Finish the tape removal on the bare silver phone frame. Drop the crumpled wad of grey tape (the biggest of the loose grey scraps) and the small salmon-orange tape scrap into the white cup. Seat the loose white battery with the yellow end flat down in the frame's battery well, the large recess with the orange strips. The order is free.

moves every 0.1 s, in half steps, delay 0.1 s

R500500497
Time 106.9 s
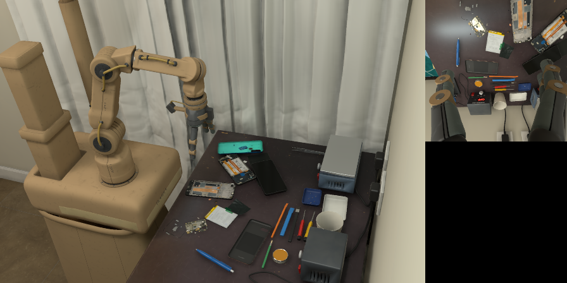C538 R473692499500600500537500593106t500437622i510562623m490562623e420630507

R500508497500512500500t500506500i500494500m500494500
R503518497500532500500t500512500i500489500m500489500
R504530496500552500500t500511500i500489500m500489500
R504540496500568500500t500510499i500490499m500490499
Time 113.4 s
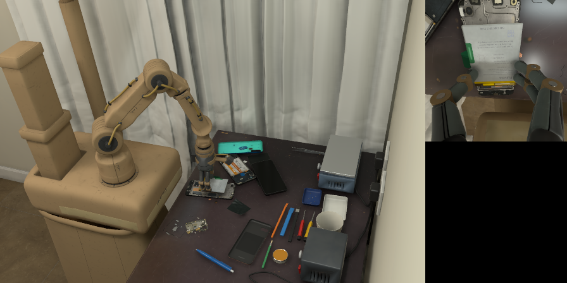C538 R472752524500600500476500403046t500469622i510530623m490529623e448648518

R469516509
R472518509
R482520504
R492518500
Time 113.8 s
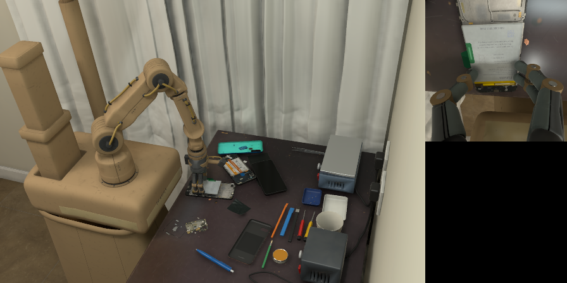C538 R466756526500600500477500403046t500469622i510530623m490529623e448648520

hold
R501502499
hold
hold
Rt500513497i500490498m500491498
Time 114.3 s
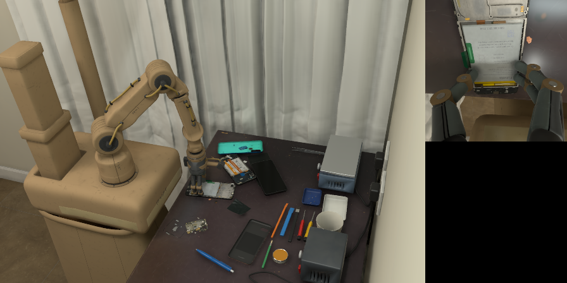C538 R465757526500600500477500403046t500469622i510530623m490530623e449650521

R501502499500500500500t500505499i500497500m500497500
Rt500496500i500504500m500504500
Rt500493500i500507500m500507500
Rt500492500i500508500m500508500
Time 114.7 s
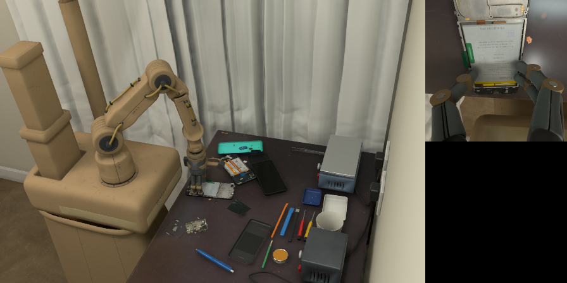C538 R465757526500600500477500403047t500469622i510530623m490530623e449650521

Rt500493500i500508500m500508500
Rt500497500i500506500
Rt500500499i500502500m500501500
Rt500501500i500499500m500499500
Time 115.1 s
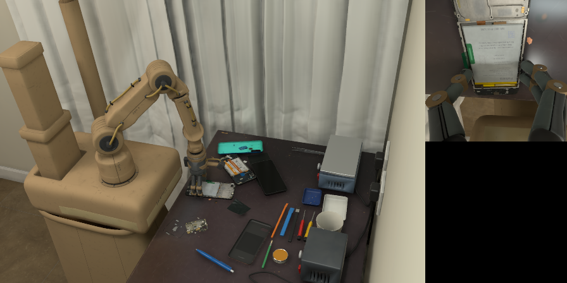C538 R465758526500600500477500403063t500461622i510538623m490538623e449650521

hold
R501490499
R504476501
R513470510
R527476521
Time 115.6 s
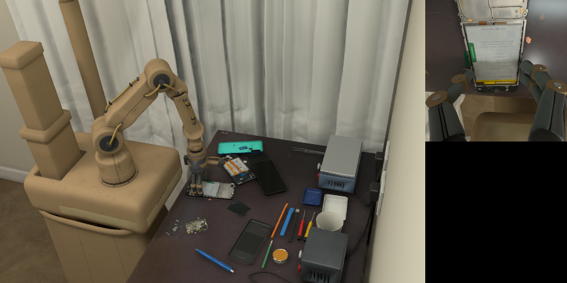C538 R466755526500600500477500403061t500462622i510537623m490537623e448648521

R527486521
R514494508
hold
hold
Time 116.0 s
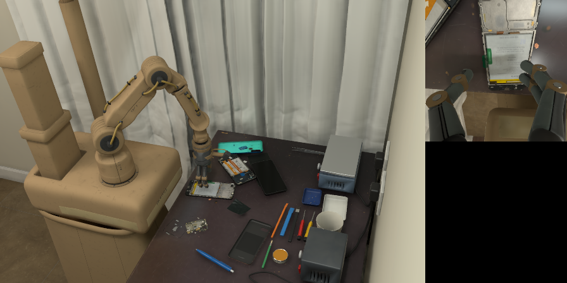C538 R470752530500600500477500403061t500462622i510537623m490537623e447647522

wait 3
R500500497
R501502496
hold
hold
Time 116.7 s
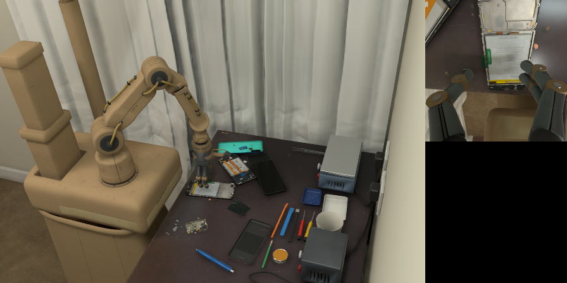C538 R470752530500600500477500403061t500462622i510537623m490537623e447647522

hold
Rt500499500i500501500m500501500
Rt500492502i500507502m500507502
Rt500486503i500516502m500516502
Rt500479501i500518501m500518501
Rt500482498i500518498m500518498
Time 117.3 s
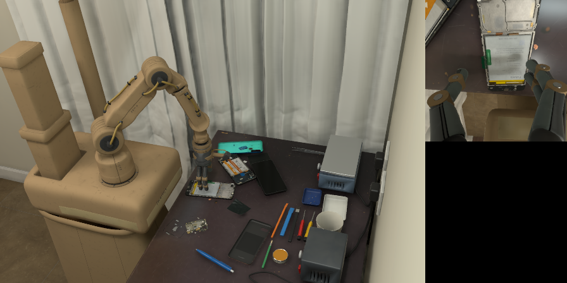C538 R470752530500600500477500403082t500452625i510548625m490548625e447648522

Rt500488497
hold
hold
hold
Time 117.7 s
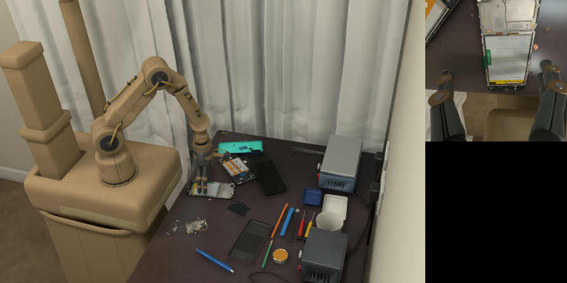C538 R470752530500600500477500403106t500437622i510562623m490562623e447648522

R508518497
R517536497
R514536497
R507528496
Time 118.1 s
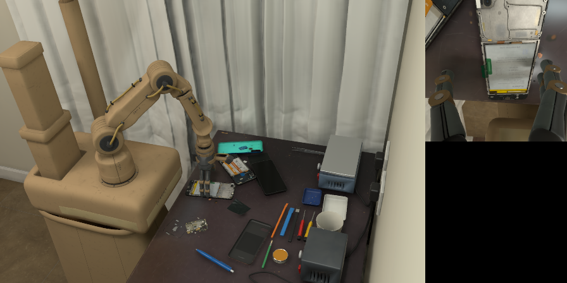C538 R472757530500600500477500403106t500436622i510562623m490562623e450651522

R503516497
R500504497
R497502489
R496502479
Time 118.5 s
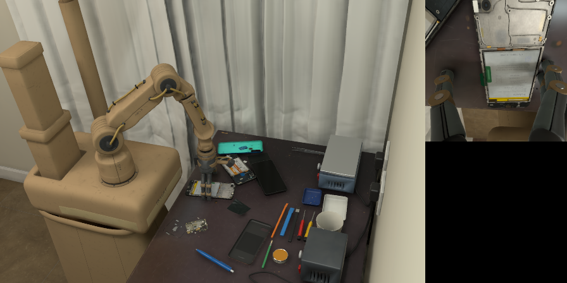C538 R473759529500600500477500403106t500436622i510564623m490563623e452654523

R494502475i500499501
R494502475t500502501
R494502475i500498501
R496500476
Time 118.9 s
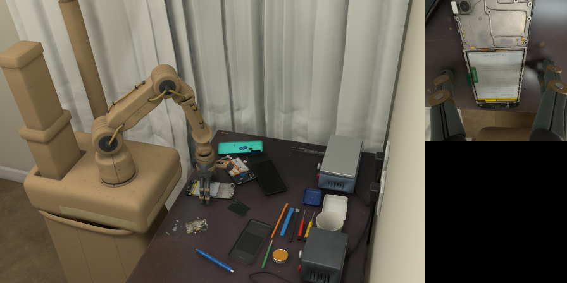C538 R472759524500600500477500403106t500436622i510564623m490563623e452653520

R497490486
R499480493i500498501m500500501
R493478487
R484482479t500499500i500501500
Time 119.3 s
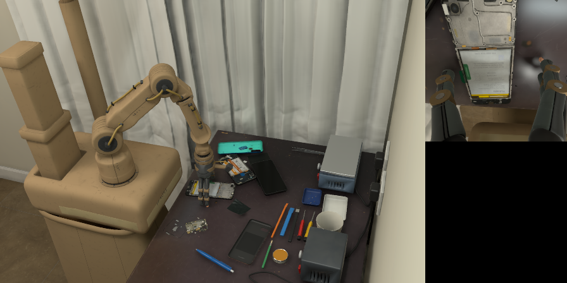C538 R471757521500600500477500403106t500437623i510562624m490563623e451651517

R483486477m500499500
R486490480
R491494489
R497498494
